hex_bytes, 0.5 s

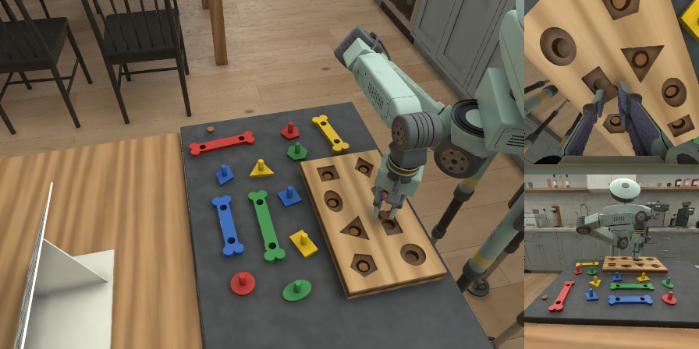R 275 747 546, -1 100 1, -92 -1 38, 21. Base. Camera 822, -1 75 66, 100 1 0

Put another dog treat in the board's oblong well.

7FE73F8C0800800800D8B800800800
